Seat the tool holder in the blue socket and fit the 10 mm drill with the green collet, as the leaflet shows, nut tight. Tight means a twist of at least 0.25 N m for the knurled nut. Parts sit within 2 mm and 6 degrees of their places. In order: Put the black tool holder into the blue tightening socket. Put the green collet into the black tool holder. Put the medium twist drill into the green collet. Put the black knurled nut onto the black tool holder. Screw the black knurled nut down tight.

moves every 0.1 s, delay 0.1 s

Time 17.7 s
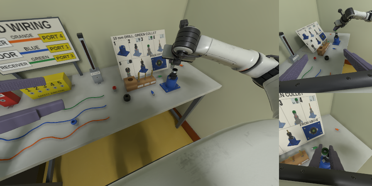C548 R551571375523565572595500469024e605545310 L440547295560535572577497436128e385587209

R511502501
R503500500
hold
hold
R500511500
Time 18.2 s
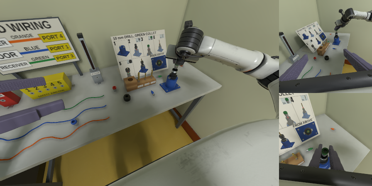C548 R555572376527565571594500465024e607545307 L440547295560535572577497436128e385587209

R500521500
R500521500
R499514500
R500508500
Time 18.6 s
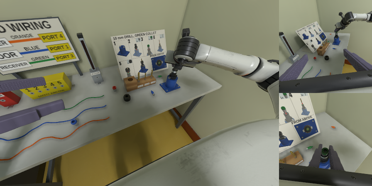C548 R555579376527565571594500465024e608547306 L440547295560536572577497436128e385587209

hold
hold
R500501500500500500518
hold
hold
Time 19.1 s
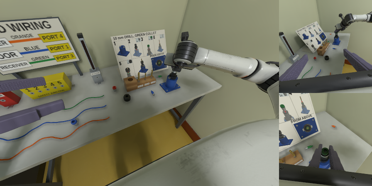C548 R555581376526565572594501465024e608547306 L440547295560535572577497436128e385587209

hold
hold
hold
R499497500
R497485500500499500500
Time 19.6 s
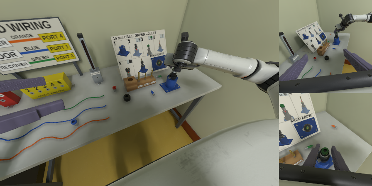C548 R555581376526565571594500465042e608547306 L440547295560535572577497436128e385587209

R491475502499497500500
R476488505499491500500
R462508507500486500494e490501508
R457519508500484500500
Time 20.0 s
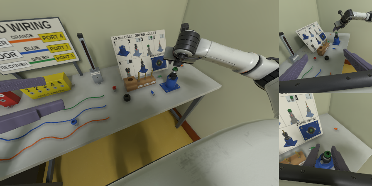C548 R550575377521566572596500471042e606546309 L440547295560535572577497436128e385587209

R456521508499483500500
R458523507499484500500
R463520506500485501500
R472515504500488501500
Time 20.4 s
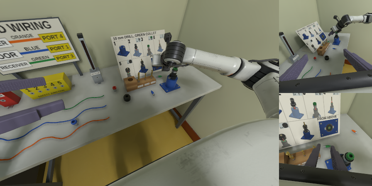C548 R531584381504566575600499495036e600549312 L440548295560535572577497436128e385587209

R481510503500492500500
R490506502500496500500
hold
hold
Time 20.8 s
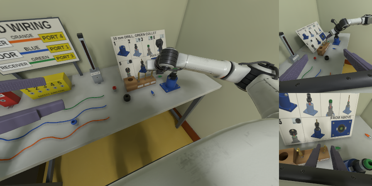C548 R522589382494567574600500508036e598552313 L440548295560535572577497436128e385587209

hold
R499512507
R498525514
R499526515
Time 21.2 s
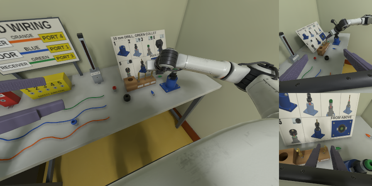C548 R521591384494567574600500508036e598553313 L440548295560535572577497436128e385587209

R500520511
R500511506
hold
hold
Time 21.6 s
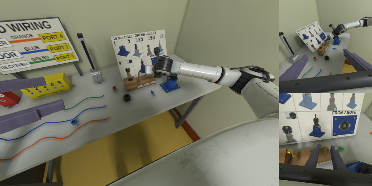C548 R521600388494567574600500508036e596556313 L440548295560535572577497436128e385587209

R500500500500500500464
R500500500
hold
hold
hold
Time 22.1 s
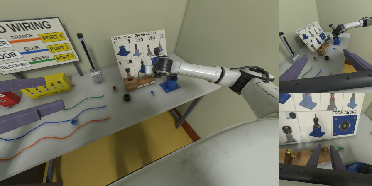C548 R521600388494567574600500508021e596556313 L440548295560535572577497436128e385587209

hold
hold
hold
R500485500
R500470500
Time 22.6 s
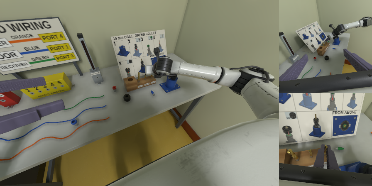C548 R521600388494567574600500508008e596556313 L440548295560535572577497436128e385587209

R502463499e500483504
R505461498500502500500
R513461495500506500500
R522462492500509500500
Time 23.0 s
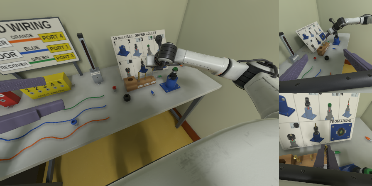C548 R522585388495566575600500507008e596550315 L440547295560535572577497436128e385587209

R528464490500511500500
R532466488500512500500
R535469487500514500500
R537473487500515500500
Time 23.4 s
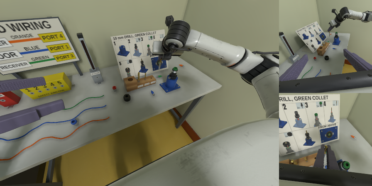C548 R534568384506566575600500491008e599544314 L440547295560535572577497436128e385587209

R538483487499514499500
R536491487499513499500
R528498489500511500500
R518502493500507500500
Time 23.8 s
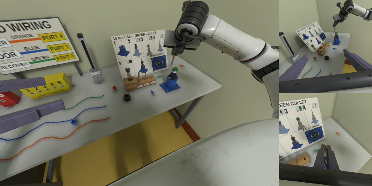C548 R550560378522567571596500471008e603541311 L440547295560535572577497436128e385587209

R509503497
R503502499500501500500
hold
hold
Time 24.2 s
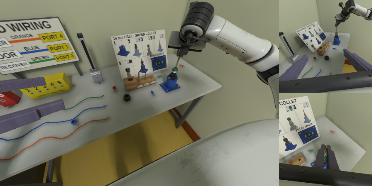C548 R555561375526567570594500465008e605541309 L440547295560535572577497436128e385587209

R500505501
R500511501
R500515500
R499516500
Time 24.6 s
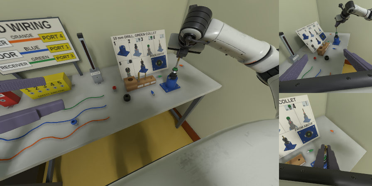C548 R555563376526567570594500465008e606542309 L440547295560535572577497436128e385587209

R500521500e505503496
R500524500
R500520500
R500514500
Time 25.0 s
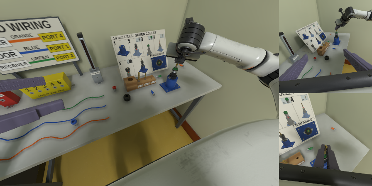C548 R555572376526567570594500465008e607543308 L440547295560535572577497436128e385587210

R500507500
hold
hold
R500501500500500500525
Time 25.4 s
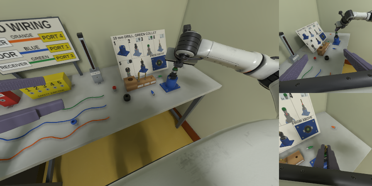C548 R555576376526566570594500465008e608544307 L440547295560535572577497436128e385587210

hold
hold
hold
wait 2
R500490500
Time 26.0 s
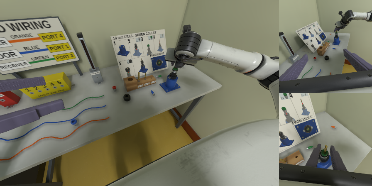C548 R555576376526566570594500465033e608545307 L440547295560535572577497436128e385587210

R500474500
R494467497500498500500
R484471493500493500500
R472486488499488500538
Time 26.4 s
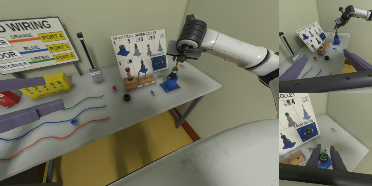C548 R554567375525566570594500466033e607542308 L440547295560535572577497436128e385587210

R464507484499485500500
R459521483500483500500
R458525482500482500500
R458525481500482500500e497507502
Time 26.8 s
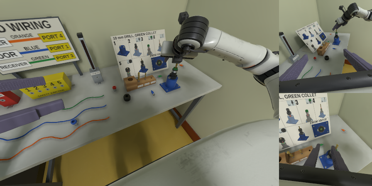C548 R539567369509567574599500487050e604543310 L440547295560535572577497436128e385587210

R458526481499482500500
R458525481499482500500
R458525481499482500500
R458525481499481500500
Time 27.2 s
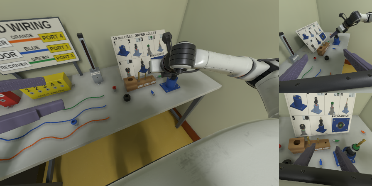C548 R520579360489567573599500515071e601547312 L440547295560535572577497436128e385587209

R459525481500481501500
R459525480500482501500
R458524480499482500500e488512505
R460523482499483500500e487509505
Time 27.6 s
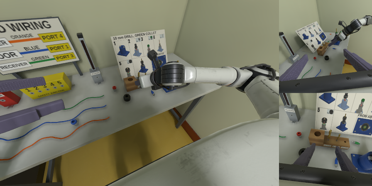C548 R501590352469568567591500542071e596554314 L440547295560536572577497436128e385587209

R465521484500485500500e488509504
R471518485500487500500
R477514488500489500500
R485509493500493500500
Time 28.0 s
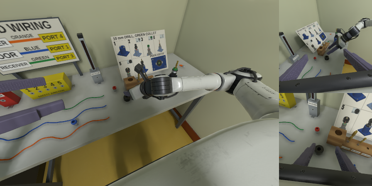C548 R486600344455568558579499562071e590559316 L440548295560535572577497436128e385587209

R494504497499497500500
hold
hold
hold
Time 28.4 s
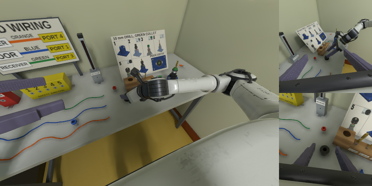C548 R482602342451569554574500567071e589560316 L440548295560535572577497436128e385587209

R497509504
R494519507
R493524508
R493523508
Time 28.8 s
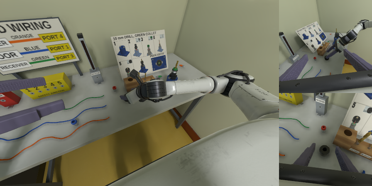C548 R480606344452569554574500567071e588562316 L440548295560535572577497436128e385587209

R494519506
R495514504
R497507502
R500502501
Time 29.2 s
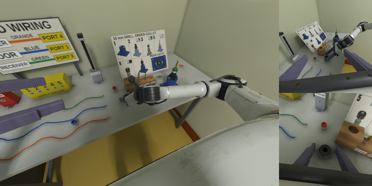C548 R478615347452569554574500567071e585566315 L440548295560536572577497436128e385587209

hold
R500500500500500500460
R500500500500500500460
R500500500500500500460
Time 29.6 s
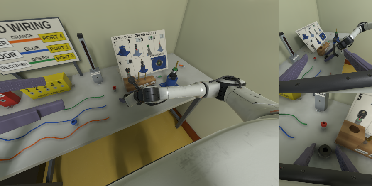C548 R477616347451569554574500567071e585567315 L440548295560535572577497436128e385587209

R500500500500500500460
R500500500500500500460
R500500500500500500490
R500500500500500501490
R500500500500500501490
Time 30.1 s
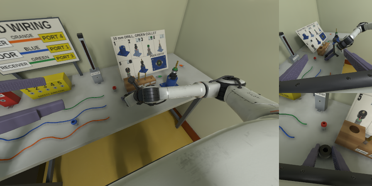C548 R477616347451569554574500567043e585567315 L440548295560535572577497436128e385587209

R500500500500500500500
hold
hold
hold
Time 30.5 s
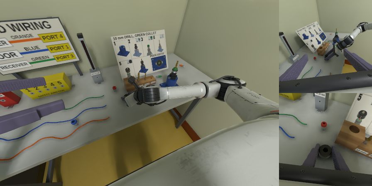C548 R477615347451568554574500567043e585567315 L440548295560535572577497436128e385587209

hold
R500485500e500489505
R501469500
R505460502500502500500
R511458505500505500500
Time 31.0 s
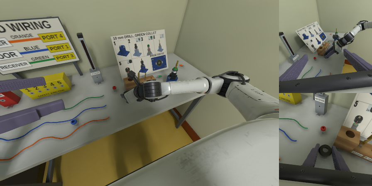C548 R478607347451568554575500567043e586562317 L440547295560535572577497436128e385587209

R519459508500508500500
R526463511500511500500
R532467513501514500500
R537470515501516500500e511483498
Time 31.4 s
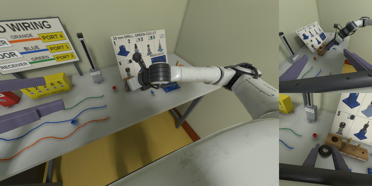C548 R488589351459568561583500555043e588555318 L440547295560535572577497436128e385587209

R539472516500517500500e511481498
R540473516500517500500
R540473516500517500500
R541473516500518499500
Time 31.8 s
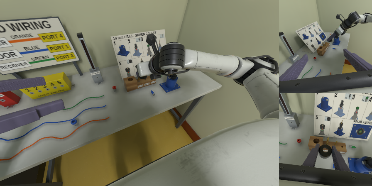C548 R505577358476568569594500533043e594547316 L440547295560535572577497436128e385587209

R541473516500518499500
R541474516500517500500
R542478517500517500500
R543482517500518500500
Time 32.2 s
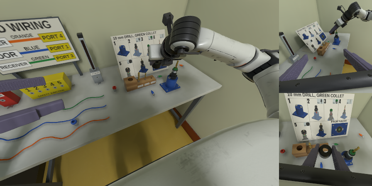C548 R523565365495568573600500507043e598542315 L440547295560535572577497436128e385587209

R544488517500518500500
R545493517501518499500
R543499516501517499500e510496493
R539503514500515500500
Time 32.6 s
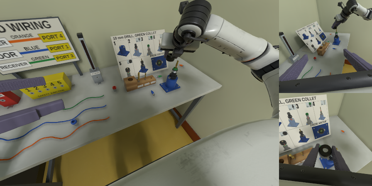C548 R543561372515568571598500479043e602540312 L440547295560535572577497436128e385587209

R530504511500511500500
R521504508500507500500
R510502504
R503500501500501500500
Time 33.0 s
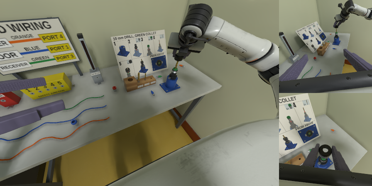C548 R555563377525569568594500465043e606540309 L440548295560535572577497436128e385587209

hold
R499499500
hold
hold
R499511499
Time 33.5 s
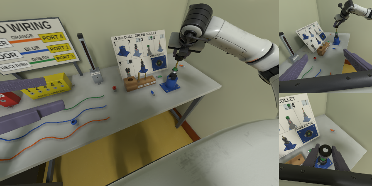C548 R555563377526569568594500465043e606540309 L440548295560535572577497436128e385587209

R499524499
R500529500
R500528500
R500523500
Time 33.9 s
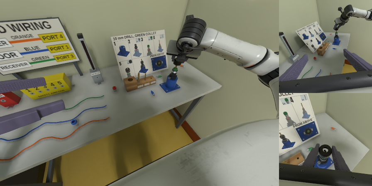C548 R555572377526569568594500465043e607543308 L440548295560535572577497436128e385587209

R500518500
R500514499
R500510499
R500505500
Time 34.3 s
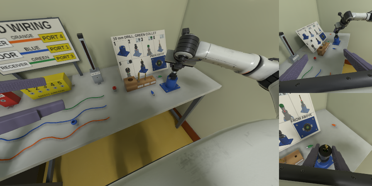C548 R555580377525569568594500465043e608546307 L440548295560536572577497436128e385587209

hold
R500501500
hold
R500501500500500500517
hold
